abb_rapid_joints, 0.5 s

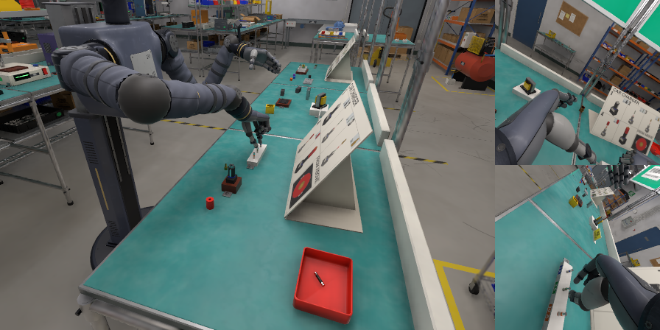R joints 91 34 -105 111 59 -37 15, 511 -2 856, 29 0 -96, 29 95 9, 6, tips 15 32 124, 15 61 126, 7 44 75, -10 40 66, -21 39 59. L joints 11 30 34 130 69 -83 60, 473 307 1046, 40 -83 -40, -91 -42 -2, 96, tips 15 12 123, 21 -106 124, 4 -106 125, -13 -107 122, -28 -104 102. Torso joints 614. Base. Camera 654 -863 1284, -17 84 -51, 98 22 3
T_ROB_R: MoveAbsJ [91.0,34.4,-105.1,111.4,58.9,-37.0,15.2], vmax, fine, tool0;
T_ROB_R: g_MoveTo 6.0;
T_ROB_R: Set_thumb [15.1,31.7,124.4];
T_ROB_R: Set_index [15.3,61.4,125.8];
T_ROB_R: Set_middle [6.5,43.9,74.6];
T_ROB_R: Set_ring [-10.1,40.0,65.8];
T_ROB_R: Set_little [-21.3,38.7,59.2];
T_ROB_L: MoveAbsJ [11.1,29.8,34.4,130.1,68.9,-83.2,59.7], vmax, fine, tool0;
T_ROB_L: g_MoveTo 96.0;
T_ROB_L: Set_thumb [15.0,12.0,123.1];
T_ROB_L: Set_index [21.1,-105.6,124.2];
T_ROB_L: Set_middle [4.0,-106.2,125.3];
T_ROB_L: Set_ring [-12.6,-106.9,121.5];
T_ROB_L: Set_little [-28.2,-104.4,102.2];
Set_torso [613.6];
Set_base [0.0,0.0,0.0];

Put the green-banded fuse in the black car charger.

T_ROB_R: MoveAbsJ [89.7,34.5,-105.1,111.3,57.1,-36.6,15.7], vmax, fine, tool0;
T_ROB_R: g_MoveTo 6.1;
T_ROB_R: Set_thumb [14.4,32.4,124.5];
T_ROB_R: Set_index [15.0,60.5,125.7];
T_ROB_R: Set_middle [6.5,43.4,74.2];
T_ROB_R: Set_ring [-10.2,39.9,65.7];
T_ROB_R: Set_little [-20.9,38.8,59.2];
